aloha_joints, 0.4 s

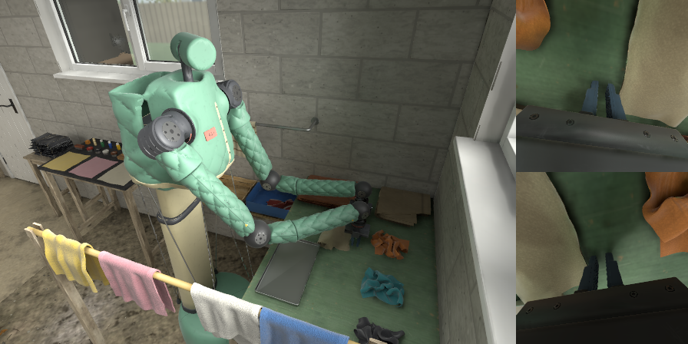R joints 33 -6 -46 63 19 -91 -47, 764 181 819, 0 0 -100, 100 0 0, 14. L joints 15 10 0 84 10 -99 -91, 753 350 819, 0 0 -100, -100 0 0, 14. Torso joints 945. Base. Camera 837 -1029 1974, -37 77 -53, 92 40 -6
[0.266, 0.171, -0.005, 1.467, 0.166, -1.725, -1.581, 0.13, 0.577, -0.112, -0.802, 1.097, 0.327, -1.580, -0.818, 0.13, 0.945, 0.000, 0.000, 0.000]

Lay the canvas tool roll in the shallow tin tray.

[0.266, 0.175, 0.011, 1.534, 0.169, -1.793, -1.586, 0.13, 0.573, -0.092, -0.795, 1.190, 0.334, -1.654, -0.803, 0.13, 0.946, 0.000, 0.000, 0.000]
